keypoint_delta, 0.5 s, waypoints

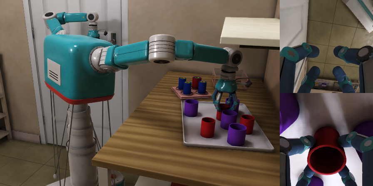R 354 415 1014, -1 100 1, -75 0 -66, 46, tips 0 -29 123, 30 0 122, 0 30 123, -29 0 123. L -318 312 1834, -1 100 0, 59 0 -81, 31, tips 0 23 123, 22 0 123, 0 -22 123, -22 0 123. Base. Camera 474, 0 33 94, 100 -1 0

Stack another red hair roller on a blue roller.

R498460507487501490512501512t500506498i493500498m500492498r508500498 L500500500503500496498500504t500500500i501500500m500499500r499500500
